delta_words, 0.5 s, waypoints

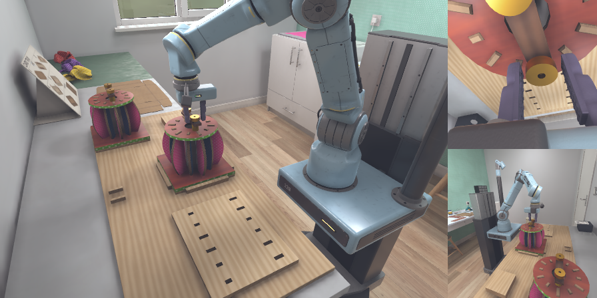R -99 329 697, 0 100 0, 95 0 32, 35. Base. Camera 540, 0 53 85, 100 0 0

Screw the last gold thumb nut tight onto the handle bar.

R right 14 near 11 ccw 66
